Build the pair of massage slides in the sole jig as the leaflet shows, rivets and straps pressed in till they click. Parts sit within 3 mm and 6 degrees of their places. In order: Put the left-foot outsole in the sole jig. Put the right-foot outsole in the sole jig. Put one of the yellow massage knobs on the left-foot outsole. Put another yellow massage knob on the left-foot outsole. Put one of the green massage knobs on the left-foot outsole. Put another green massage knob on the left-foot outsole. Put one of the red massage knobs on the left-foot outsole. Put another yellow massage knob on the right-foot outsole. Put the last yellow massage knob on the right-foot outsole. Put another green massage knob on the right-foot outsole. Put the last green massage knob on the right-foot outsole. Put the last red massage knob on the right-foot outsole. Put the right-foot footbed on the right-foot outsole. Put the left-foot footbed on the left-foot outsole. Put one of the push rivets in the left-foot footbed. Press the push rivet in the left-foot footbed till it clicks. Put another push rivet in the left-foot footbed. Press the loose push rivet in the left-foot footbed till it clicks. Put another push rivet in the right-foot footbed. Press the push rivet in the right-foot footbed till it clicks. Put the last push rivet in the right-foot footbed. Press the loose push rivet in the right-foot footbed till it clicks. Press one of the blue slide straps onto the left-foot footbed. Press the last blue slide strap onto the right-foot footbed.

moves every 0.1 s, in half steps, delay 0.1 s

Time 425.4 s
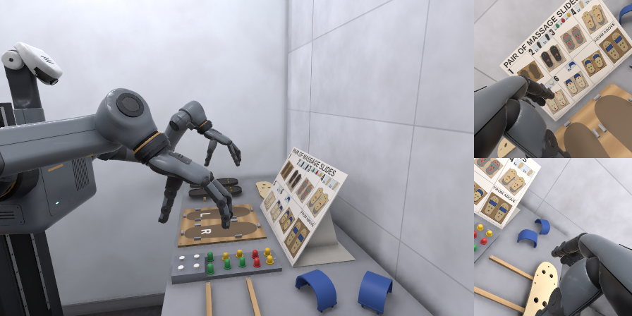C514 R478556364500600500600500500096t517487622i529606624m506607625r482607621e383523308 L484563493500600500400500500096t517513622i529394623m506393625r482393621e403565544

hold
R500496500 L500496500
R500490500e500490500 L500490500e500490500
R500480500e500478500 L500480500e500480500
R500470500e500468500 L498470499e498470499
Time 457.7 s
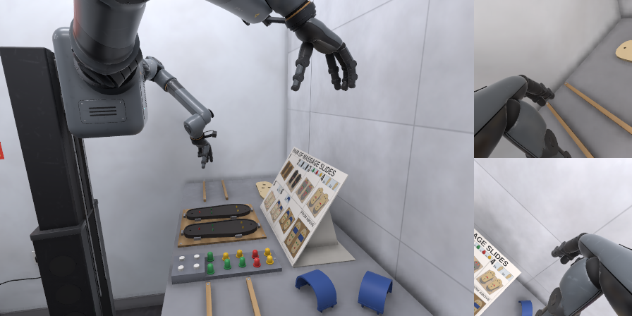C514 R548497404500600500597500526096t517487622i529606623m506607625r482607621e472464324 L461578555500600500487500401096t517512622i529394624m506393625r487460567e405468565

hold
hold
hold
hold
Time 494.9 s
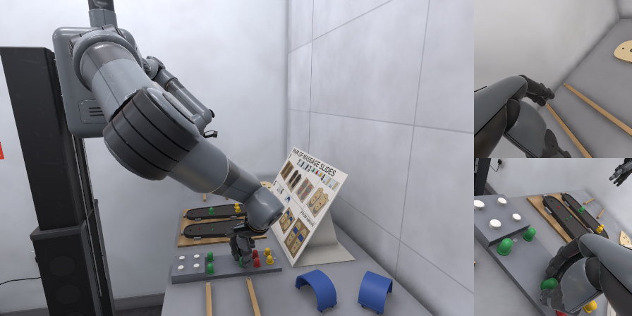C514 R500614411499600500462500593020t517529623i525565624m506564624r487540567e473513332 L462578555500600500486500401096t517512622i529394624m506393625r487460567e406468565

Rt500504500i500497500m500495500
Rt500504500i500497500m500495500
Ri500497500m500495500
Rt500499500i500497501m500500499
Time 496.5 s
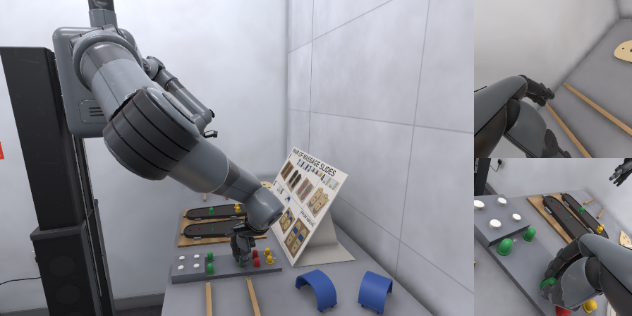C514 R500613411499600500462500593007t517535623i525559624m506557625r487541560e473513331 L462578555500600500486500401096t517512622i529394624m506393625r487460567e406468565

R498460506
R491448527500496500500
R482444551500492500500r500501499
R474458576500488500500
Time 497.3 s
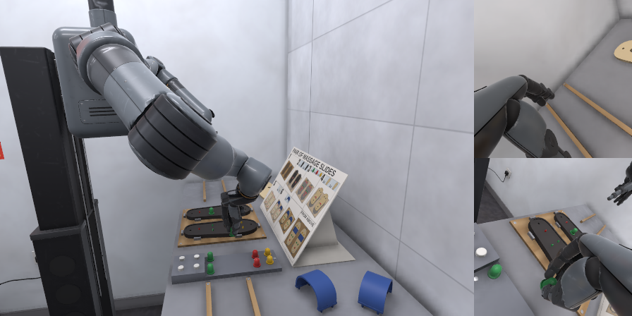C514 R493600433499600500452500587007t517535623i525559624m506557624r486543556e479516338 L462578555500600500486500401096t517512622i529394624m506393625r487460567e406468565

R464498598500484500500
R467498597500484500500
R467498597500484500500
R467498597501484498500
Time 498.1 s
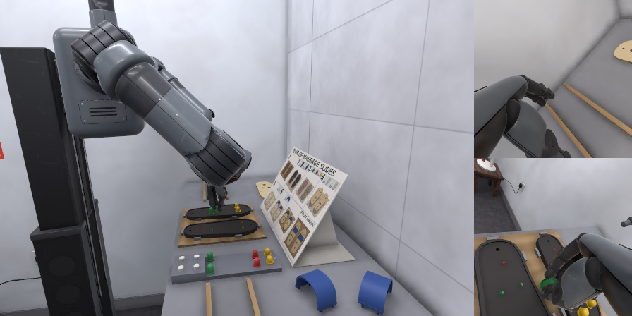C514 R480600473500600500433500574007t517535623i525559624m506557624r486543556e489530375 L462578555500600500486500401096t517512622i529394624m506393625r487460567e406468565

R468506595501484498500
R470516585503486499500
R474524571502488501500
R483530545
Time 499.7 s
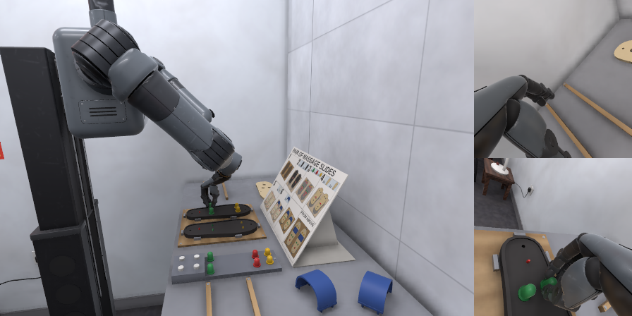C514 R471611503501600500421501562007t517535623i525559624m506557624r486543556e483533408 L462578555500600500486500401096t517512622i529394624m506393625r487460567e406468565

R500508500
hold
hold
Rt500512496i500495499m500491496
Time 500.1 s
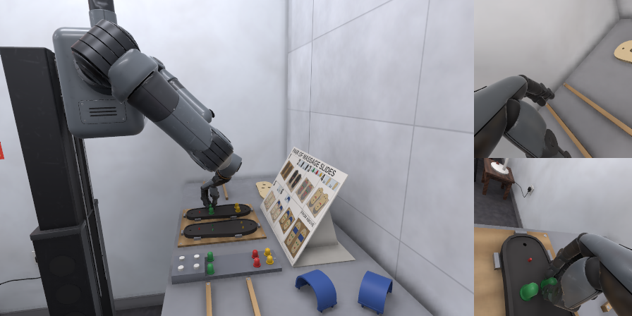C514 R471612503501600500421501562007t517535623i525559624m506557624r486543556e482533408 L462578555500600500486500401096t517512622i529394624m506393625r487460567e406468565

Rt500505499i500498500m500496499
Rt500499500i500501500m500501500
Rt500499500
Rt500499500i500502500m500502500
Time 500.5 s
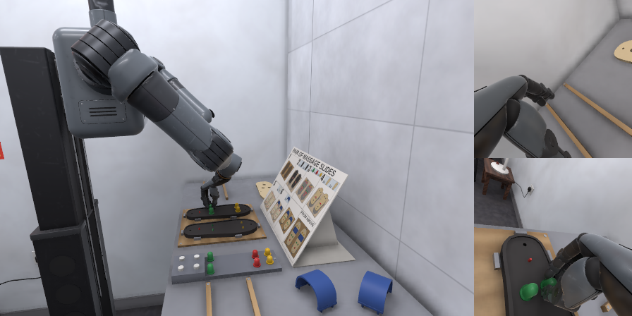C514 R471612503501600500421501562008t517534624i525560624m506557625r486543556e482533408 L462578555500600500486500401096t517512622i529394624m506393625r487460567e406468565

Rt500498500i500503500m500502500
Rt500497500i500504500m500504500
Rt500496500m500504500
Rt500498500i500501500m500505500r500499502
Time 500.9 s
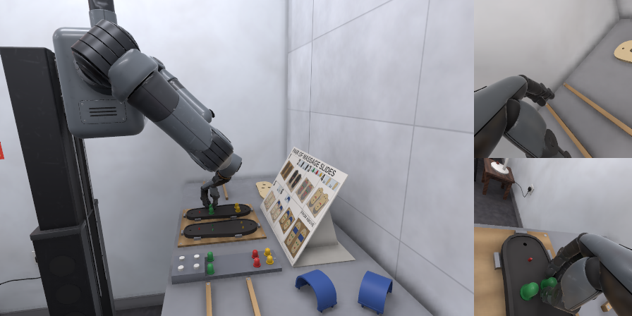C514 R471612503501600500421501562014t517532624i525563624m506560625r486543556e482533408 L462578555500600500486500401096t517512622i529394624m506393625r487460567e406468565

Rt500499500m500503500r500499505
Rt500499500i500501500r500499505
Rr500499505
R500496500r500499505
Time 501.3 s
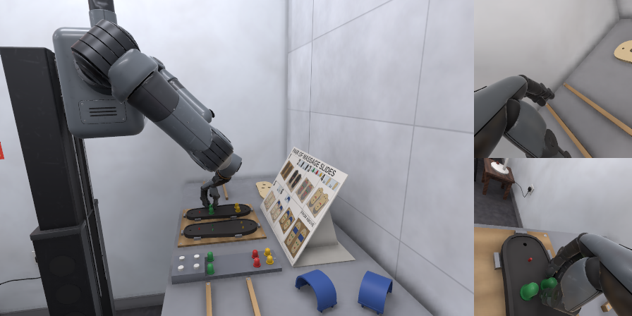C514 R471612503501600500421501562019t517529623i525564624m506565625r487541561e482533408 L462578555500600500486500401096t517512622i529394624m506393625r487460567e406468565

R501480498r500499505
R502462494
R515456470
R531462439
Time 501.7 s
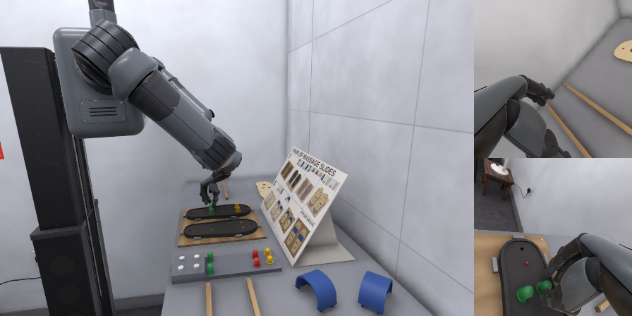C514 R471607502501600500421501562020t517529623i525565624m506565625r487540566e484532407 L462578555500600500486500401096t517512622i529394624m506393625r487460567e406468565

R542476418
R546488409e526486415
R548498405499498502500
R548502405
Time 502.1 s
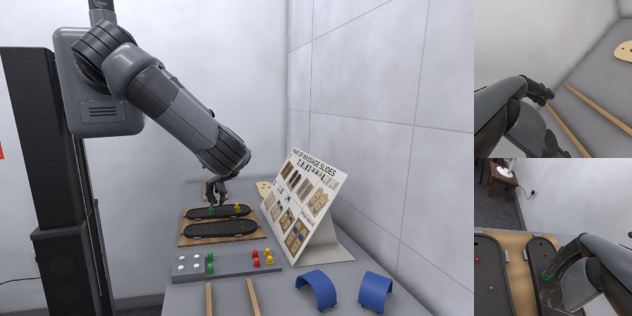C514 R480602484501600500421500562020t517529623i525565624m506565625r487540566e490530389 L462578555500600500486500401096t517512622i529394624m506393625r487460567e406468565

R548502405
R548500405
R548502405
R549502406
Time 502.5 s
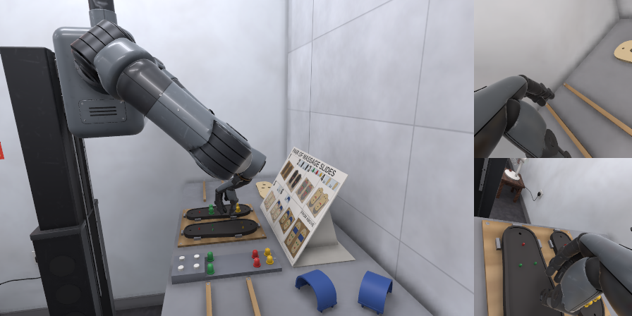C514 R489602465500600500421500562020t517529623i525565624m506565625r487540566e491527371 L462578555500600500486500401096t517512622i529394624m506393625r487460567e406468565

R549502406
R547502407
R547502407e493468445
R549502408e495468452
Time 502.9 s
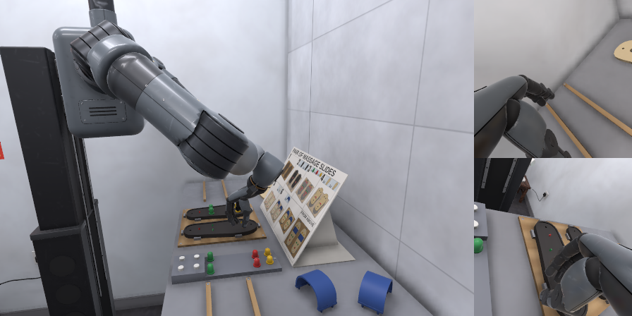C514 R499602444500600500421500561020t517529623i525565624m506565625r487540566e489521356 L462578555500600500486500401096t517512622i529394624m506393625r487460567e406468565

R544506412
R539514421
R528522445
R517528470
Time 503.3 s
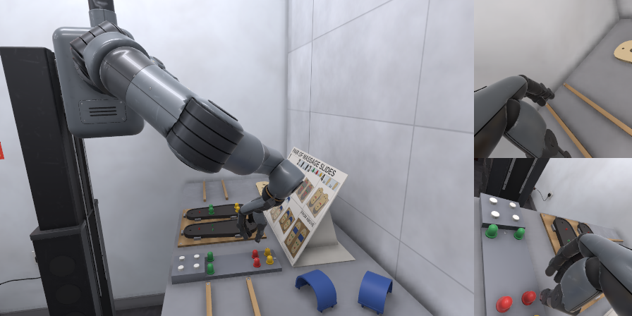C514 R509604423500600500421500562020t517529623i525565624m506565625r487540566e487516347 L462578555500600500486500401096t517512622i529394624m506393625r487460567e406468565

R507522488
hold
hold
hold
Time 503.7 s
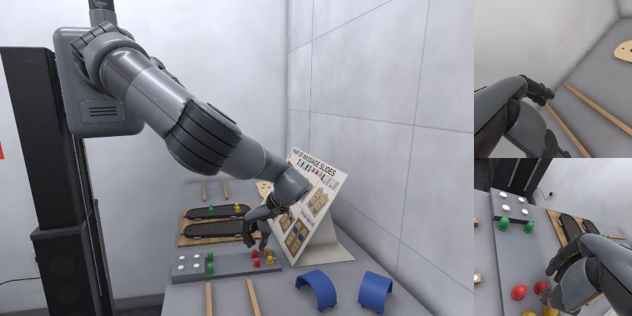C514 R511608421500600500421500561020t517529623i525565624m506565625r487540566e487517347 L462578555500600500486500401096t517512622i529394624m506393625r487460567e406468565

R497512501
R495526502
R495530502
R500524500
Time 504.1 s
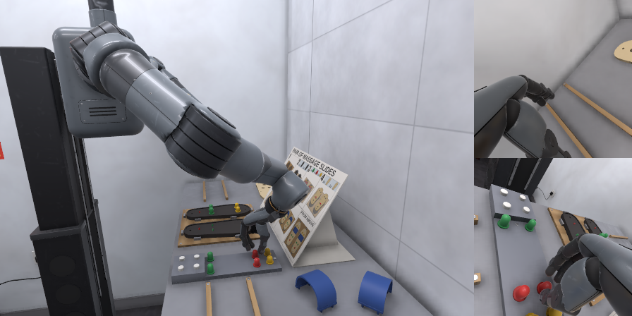C514 R510611421500600500421500561020t517529623i525565624m506565625r487540566e486518348 L462578555500600500486500401096t517512622i529394624m506393625r487460567e406468565

R500514500
hold
hold
hold
Rt500505500i500497500m500495500
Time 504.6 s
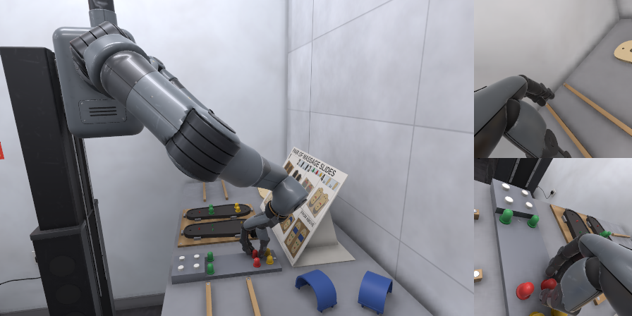C514 R510614421500600500421500561020t517529623i525565624m506565625r487540566e486520350 L462578555500600500486500401096t517512622i529394624m506393625r487460567e406468565

hold
Ri500497500m500495500
Rt500504500i500496500m500495500
Rt499504500m500495500
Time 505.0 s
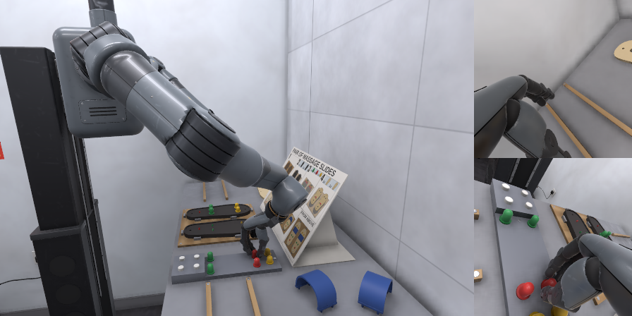C514 R510614421500600500421500561012t517533624i525562624m506560625r487540566e486520349 L462578555500600500486500401096t517512622i529394624m506393625r487460567e406468565

Rt499499500i500496501m500500499
Ri500496500m500501499
Ri500495500
Rt501507498i500499499m500496499
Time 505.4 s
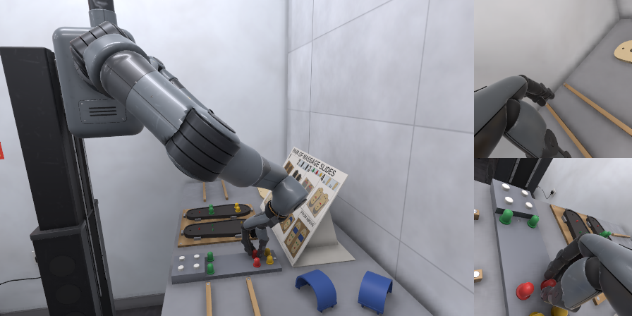C514 R510614421500600500421500561011t517532624i525559625m506559624r487540566e486520349 L462578555500600500486500401096t517512622i529394624m506393625r487460567e406468565

Rt501513497i500498499m500494499r500500498
Rt501511498i500499499m500495499r500500497
Rt501510497i500497498m500495498
Rt501510497i500495498m500493497r500500497
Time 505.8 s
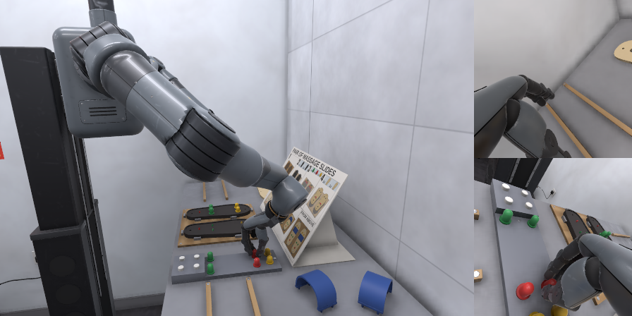C514 R510614421500600500421500561008t517535624i525558625m506559625r487540564e486520349 L462578555500600500486500401096t517512622i529394624m506393625r487460567e406468565

Rt501511496r500500497
Rt501511497
Rr500500497
hold
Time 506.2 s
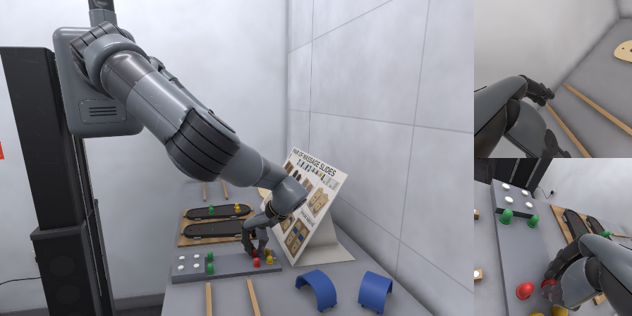C514 R510614421500600500421500561007t517535623i524558624m506559625r487540561e486520349 L462578555500600500486500401096t517512622i529394624m506393625r487460567e406468565

R500488500
R499466502r500501498
R489448515
R473442538500504500500e507480490
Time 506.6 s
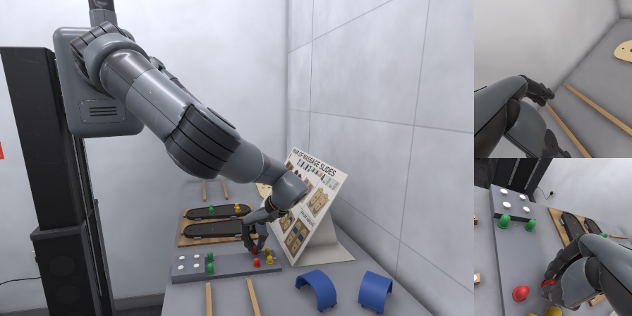C514 R510609421500600500421500562007t517535624i524558624m506559625r487541558e486518348 L462578555500600500486500401096t517512622i529394624m506393625r487460567e406468565

R456452562500506500500r500501499e508490501
R444470580502508501500e508508517
R439486587502510501500
R440494589500510500500
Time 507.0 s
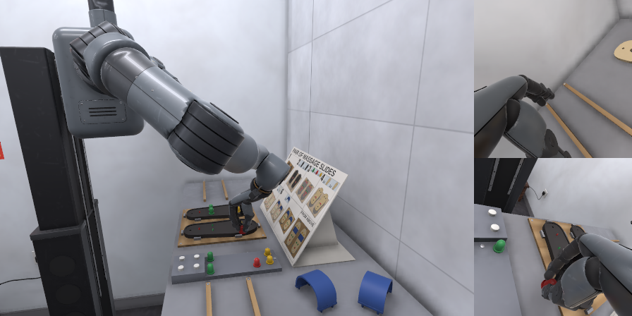C514 R500600436500600500424500565007t517535624i524558624m506559625r487542557e488517348 L462578555500600500486500401096t517512622i529394624m506393625r487460567e406468565

R438498589500508500500m500492496r500501499
R437498590502508501500
R436498588502510501500t500513496m500491496
R436500588502510501500t500514495i500494498
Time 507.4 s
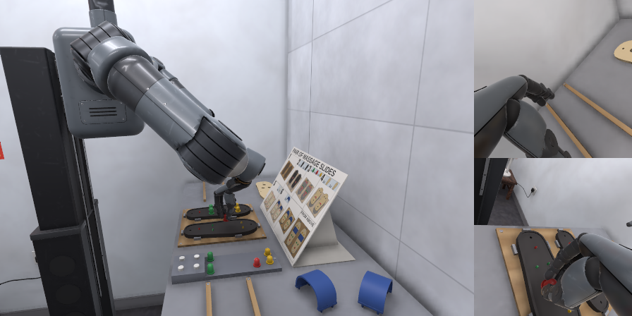C514 R488600454500600500428500570007t517535624i524558624m506558624r486543557e488524358 L462578555500600500486500401096t517512622i529394624m506393625r487460567e406468565

R438500589500510500500t501515495m500491496
R440498589501510498500t501515495
R438498589503508499500m500490495
R438502589502508501500
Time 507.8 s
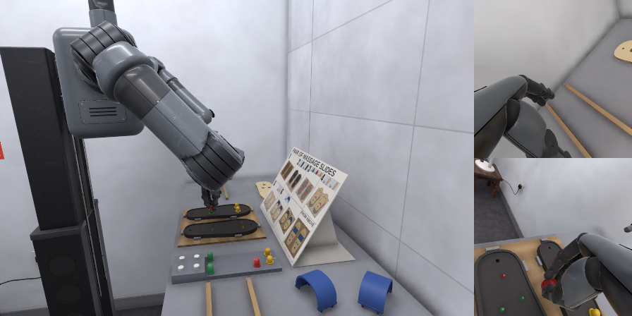C514 R475600474500600499434500575006t517535623i524558624m506559625r486543556e487532372 L462578555500600500486500401096t517512622i529394624m506393625r487460567e406468565

R440510583500508500500
R446520575501508498500
R460530557503506499500
R478536530502504501500
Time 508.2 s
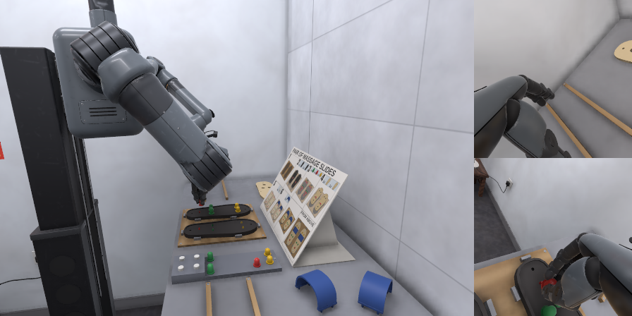C514 R461603494500600500439500579006t517535623i524558624m506558624r486543556e482538389 L462578555500600500486500401096t517512622i529394624m506393625r487460567e406468565

R493530510
Rt500512496i500495499m500491496
R501504498t500510497i500497499m500492497
hold
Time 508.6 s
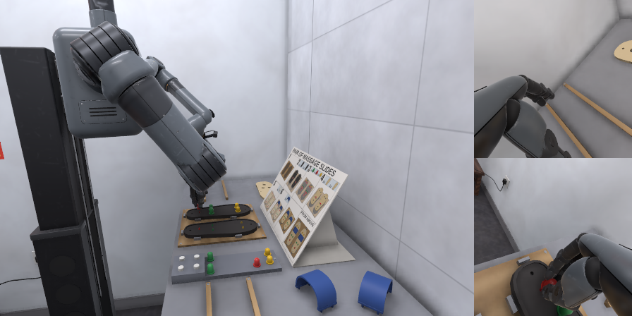C514 R459608497500600500440500580006t517535623i524558624m506558624r486543556e479540393 L462578555500600500486500401096t517512622i529394624m506393625r487460567e406468565

hold
R498502499i500496499m500492496
R498506499
R500510500
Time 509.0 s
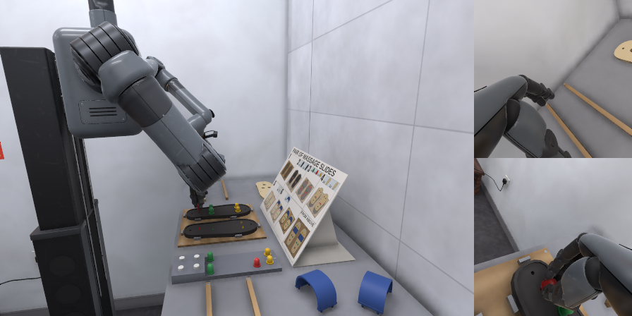C514 R459609497500600500440500580007t517535624i524558624m506558625r486543556e478540393 L462578555500600500486500401096t517512622i529394624m506393625r487460567e406468565

R500512500
R501512498
R500510500
R500510500
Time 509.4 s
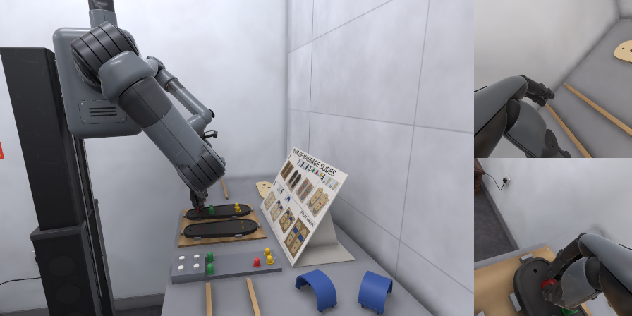C514 R459611497500600500440500580007t517535624i524558624m506558624r486543556e478541393 L462578555500600500486500401096t517512622i529394624m506393625r487460567e406468565

R498510499
R498508499
hold
R500500500t500511496m500492496
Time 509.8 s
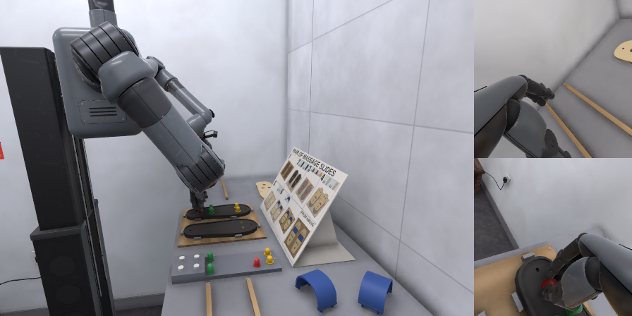C514 R459613497500600500440500580007t517535624i524558624m506558624r486543556e477541394 L462578555500600500486500401096t517512622i529394624m506393625r487460567e406468565

Rt500512496
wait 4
Rt500509497i500497499m500494497
Rt500502499i500499499m500498499
Rt500499500i500501500m500501500
Rt500499500i500502500m500501500
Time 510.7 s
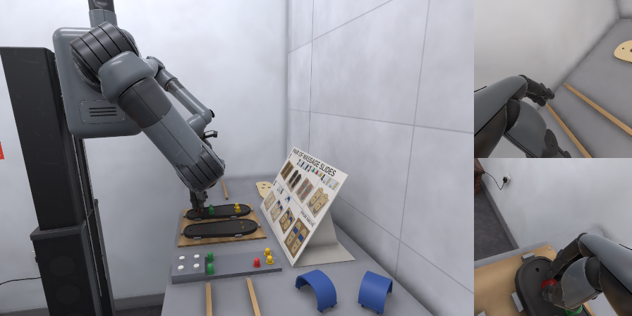C514 R459613497500600500440500580007t517534623i524558624m506558624r486543556e477541394 L462578555500600500486500401096t517512622i529394624m506393625r487460567e406468565

Rt500498500i500502500m500502500
Rt500498500i500503500m500503500
Rt500495500i501506500m500505500r500499502
R500498500t500496500r500498506
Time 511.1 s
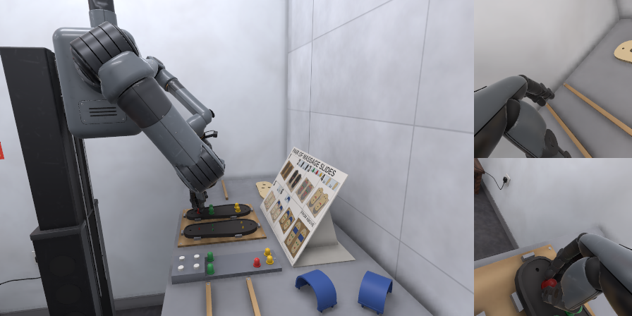C514 R459613497500600500440500580012t517532624i525560624m506561624r486543556e477541394 L462578555500600500486500401096t517512622i529394624m506393625r487460567e406468565

Rt500498500r500497506
Rr500498507
Rr500499505
hold
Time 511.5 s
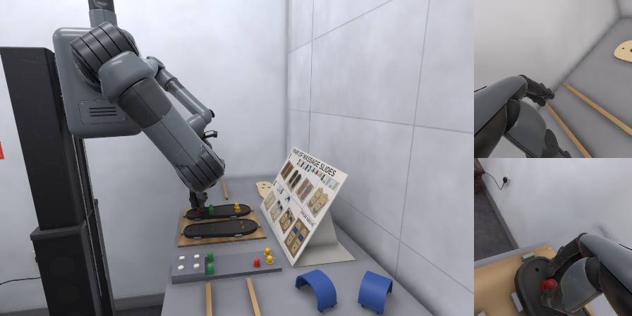C514 R459613497500600500440500580020t517528624i525565624m506565624r487540562e477541394 L462578555500600500486500401096t517512622i529394624m506393625r487460567e406468565

R500492500
R502474496
R509456489r500500501
R530456465
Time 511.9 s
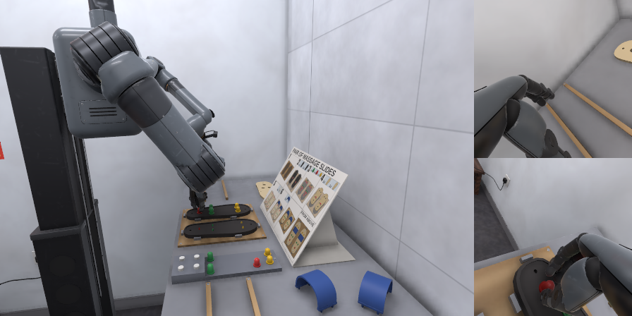C514 R459610497500600500440500580020t517529624i525565624m506565624r487540566e478540393 L462578555500600500486500401096t517512622i529394624m506393625r487460567e406468565

R550464439
R566478424500500500500
R571490417
R571498417
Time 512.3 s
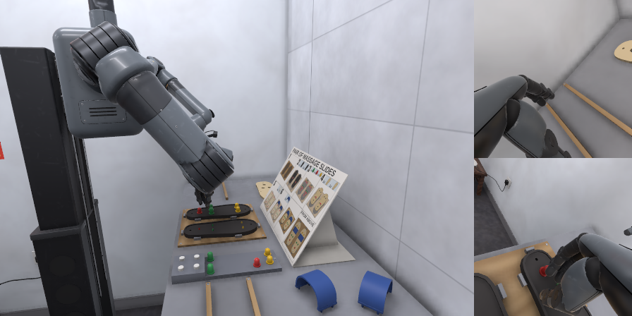C514 R469602485500600501440500580020t517529624i525565624m506565624r487540567e484536380 L462578555500600500486500401096t517512622i529394624m506393625r487460567e406468565

R571500417
R571502417
R571500417498500499500
R571500417
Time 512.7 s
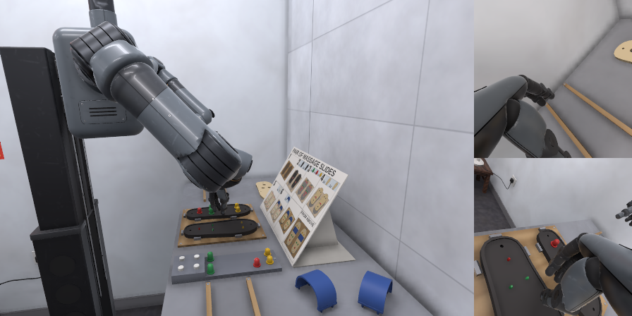C514 R484601466500600501440499580020t517529624i525565624m506565624r487540567e487529365 L462578555500600500486500401096t517512622i529394624m506393625r487460567e406468565

R571502417
R571502415
R571502417
R571502417
